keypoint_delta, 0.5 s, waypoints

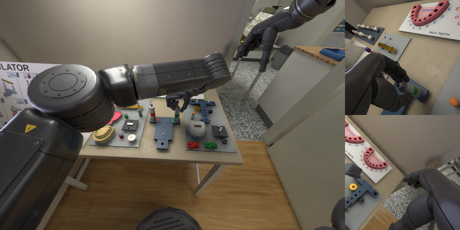R 263 143 396, 0 100 0, -20 0 98, 96, tips 15 -12 123, 21 106 124, 4 106 125, -13 107 122, -28 104 102. L 34 332 360, 0 100 0, 84 0 -54, 19, tips 15 -28 124, 23 -62 125, 6 -62 126, -10 -40 66, -22 -39 59. Base. Camera 1250, 2 72 69, 100 -3 0

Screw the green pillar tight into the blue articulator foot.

R499499499500501501500501501 L499501498470500502530500499t501485496i499507498m500509495r500500497l501500498 B500500500
